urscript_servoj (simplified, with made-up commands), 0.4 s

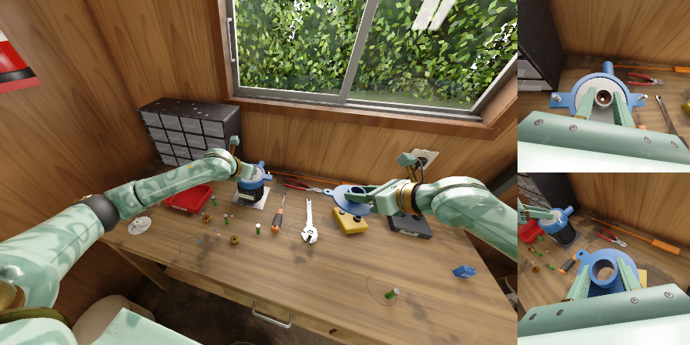R joints 59 52 -59 112 79 -56 -156, 536 -146 200, 54 56 -63, 72 -69 0, 46. L joints 51 43 -54 104 48 -70 -117, 600 205 148, 74 -16 -65, -21 -98 1, 31. Torso joints 391. Base. Head 17 41. Camera 130 25 576, 72 22 -66, 29 -96 0
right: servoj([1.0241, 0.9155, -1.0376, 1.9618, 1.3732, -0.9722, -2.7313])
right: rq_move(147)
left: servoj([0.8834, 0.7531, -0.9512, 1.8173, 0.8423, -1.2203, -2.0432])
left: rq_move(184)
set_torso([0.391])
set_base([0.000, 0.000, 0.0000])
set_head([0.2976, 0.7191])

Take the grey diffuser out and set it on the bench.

right: servoj([1.0238, 0.9183, -1.0362, 1.9658, 1.3728, -0.9713, -2.7300])
right: rq_move(185)
left: servoj([0.9165, 0.7633, -0.9442, 1.8549, 0.8969, -1.2742, -2.0305])
left: rq_move(213)
